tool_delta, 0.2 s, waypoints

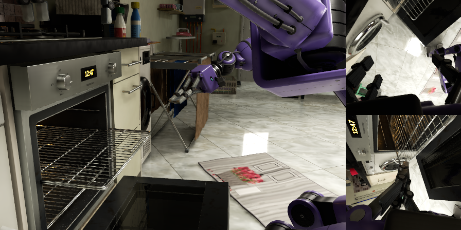R 19 222 1026, -73 47 -50, 47 87 14, 0. L -180 -16 581, 0 100 0, 68 0 73, 128. Camera 936, 0 26 97, 100 -1 0

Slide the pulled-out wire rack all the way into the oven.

R506544584521524516500 L500500500
